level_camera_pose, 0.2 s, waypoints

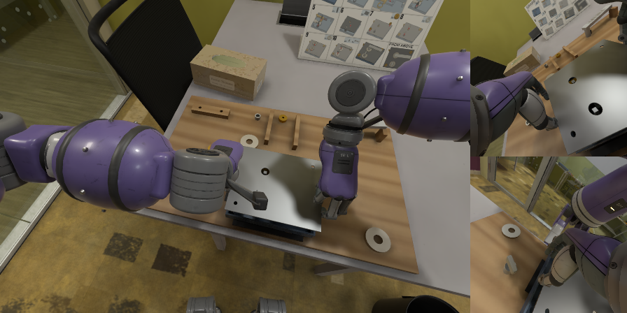R 199 432 168, 1 100 -1, -12 -1 -99, 46, tips 15 16 124, 24 77 125, 6 77 125, -10 40 66. L -9 430 219, -1 100 3, -22 2 -97, 30, tips 15 -16 124, 15 -77 125, 7 -44 74, -10 -40 66. Base. Head 0 58. Camera 1246, 0 85 53, 100 0 0
R550608292501600499488499401046t500500500i500500500m500500500r500500500 L498608305499600503478502403030t500500500i500500500m500500500r500500500 B500500500 E500500

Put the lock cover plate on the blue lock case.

R549610292500600499488499401046t491499499m498499500r500501499 L499610305500600503478503403027t514497500i501500500r500500499
